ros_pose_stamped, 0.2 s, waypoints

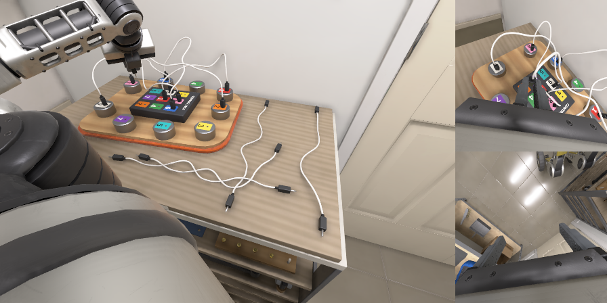R 343 -381 293, 0 0 -100, 0 100 0, 110. L 281 673 198, 17 68 -71, 97 -24 0, 12. Base. Head 49 44. Camera 94 62 424, 48 55 -69, 75 -66 0
right_pose: {position: {x: 0.3428, y: -0.3808, z: 0.2927}, orientation: {x: 0.000, y: 1.000, z: 0.000, w: 0.000}}
right_gripper: {position: 0.1100}
left_pose: {position: {x: 0.2810, y: 0.6733, z: 0.1979}, orientation: {x: -0.729, y: -0.570, z: -0.299, w: 0.232}}
left_gripper: {position: 0.0119}
base: {forward: 0.0000, left: 0.0000, turn_left: 0.000}
head: {pan: 0.850, tilt: 0.759}

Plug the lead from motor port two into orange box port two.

right_pose: {position: {x: 0.3430, y: -0.3808, z: 0.2920}, orientation: {x: 0.000, y: 1.000, z: 0.000, w: 0.000}}
left_pose: {position: {x: 0.2810, y: 0.6733, z: 0.1579}, orientation: {x: -0.729, y: -0.570, z: -0.300, w: 0.232}}
left_gripper: {position: 0.0000}
head: {pan: 0.849, tilt: 0.759}
